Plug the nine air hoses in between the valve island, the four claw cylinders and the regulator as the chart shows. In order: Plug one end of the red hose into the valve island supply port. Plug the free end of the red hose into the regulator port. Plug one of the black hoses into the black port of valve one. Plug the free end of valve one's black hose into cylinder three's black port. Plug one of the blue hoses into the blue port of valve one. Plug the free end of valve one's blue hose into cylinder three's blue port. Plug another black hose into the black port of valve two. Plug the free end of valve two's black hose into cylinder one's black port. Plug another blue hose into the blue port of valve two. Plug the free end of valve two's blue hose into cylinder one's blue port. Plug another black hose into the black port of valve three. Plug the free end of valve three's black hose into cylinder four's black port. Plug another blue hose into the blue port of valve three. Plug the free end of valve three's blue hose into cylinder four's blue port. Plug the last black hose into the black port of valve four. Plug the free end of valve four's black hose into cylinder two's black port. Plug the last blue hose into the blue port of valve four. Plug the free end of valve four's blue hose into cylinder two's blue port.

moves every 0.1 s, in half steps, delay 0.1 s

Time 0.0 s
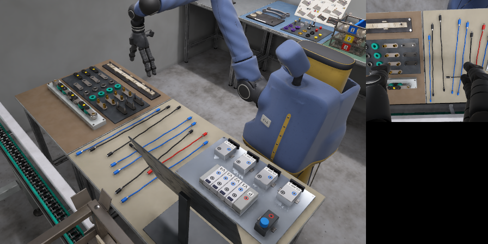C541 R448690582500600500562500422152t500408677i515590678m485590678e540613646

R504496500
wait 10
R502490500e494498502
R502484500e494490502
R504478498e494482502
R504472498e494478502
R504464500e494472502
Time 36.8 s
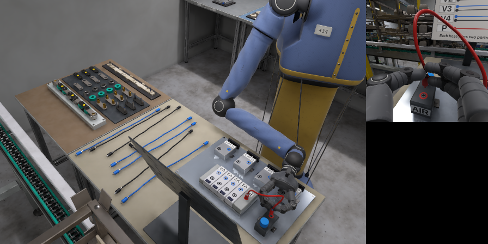C541 R585746413447509416415503553000t500486659i515504661m485512661e555737561

Rt500518488i500486490m500483490
R502498500
hold
Rt500519487i500485490m500482490
hold
Rt500520486i500484489m500481489
hold
R504498502502500502500
R510502506506500502500t500521485i500483488m500480488e508506508
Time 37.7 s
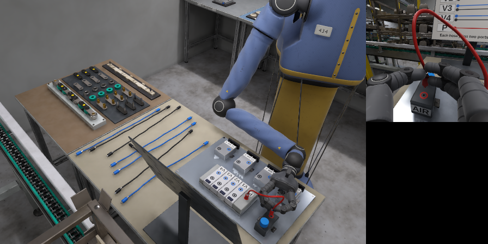C541 R586746412447509416415503553000t500486659i515504661m485512661e555737561

R514504508510498502500e516512516
R510506506e518512518
R504508502e516512518
R502512500e516512516
R502514502e518512518
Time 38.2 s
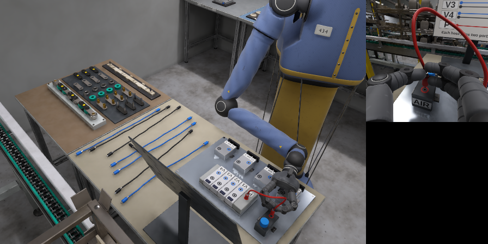C541 R587748413448513416415499553000t500486659i515504661m485512661e559740565

R502512502e518510518
R502514502e516510518
R500520504e516510520
R498524504e516510520
R498528506e516512522
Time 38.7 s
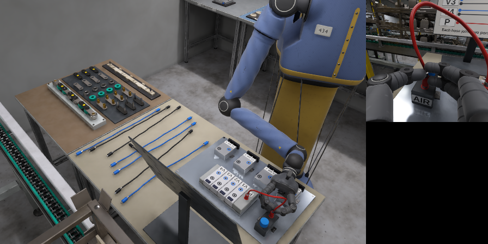C541 R587751413448512416415499553000t500487659i515504661m485512661e564743570

R498526506e516510520
R498528506
hold
hold
R502510502
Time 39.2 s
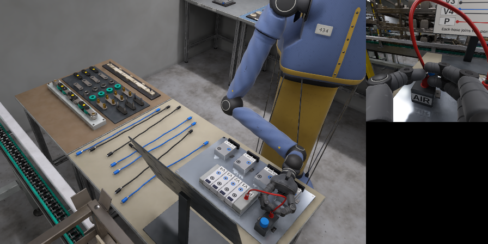C541 R587752414448512415415500552000t500486659i515504661m485512661e567744573

R504494500
R504492500
hold
hold
hold
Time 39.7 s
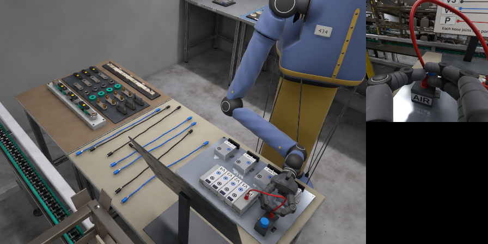C541 R587752413448513416415499553000t500486659i515504661m485512661e568745573

Rt500516489i500490491m500486491
Rt500502496i500505496m500499496
Rt500492501i500516499m500508499
Rt500490500i500517500m500510500
Rt500490501i500514501m500510501
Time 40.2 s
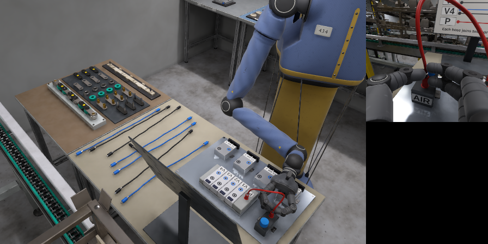C541 R587751413448513416415499552004t500485658i515510659m485513659e568745573

Rt500496499i500506500m500505500
Ri500501500m500501500
hold
hold
R504496504
R516494524
